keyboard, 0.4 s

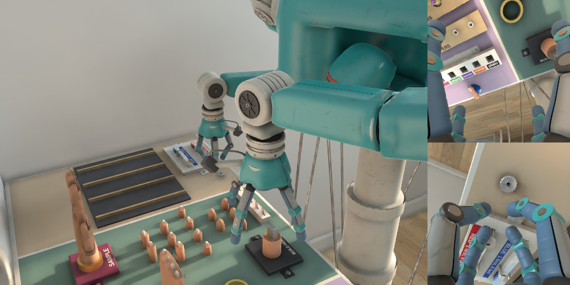R -21 622 1078, 1 100 0, -100 1 -9, 27, tips 0 -20 123, 21 0 123, 0 20 123, -20 0 124. L 67 455 584, 0 100 0, -72 0 69, 126, tips 0 73 123, 73 0 123, 0 -73 123, -73 0 123. Base. Camera 666, -2 47 88, 100 4 0

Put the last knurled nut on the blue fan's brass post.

R> d14 f18 s24 q14
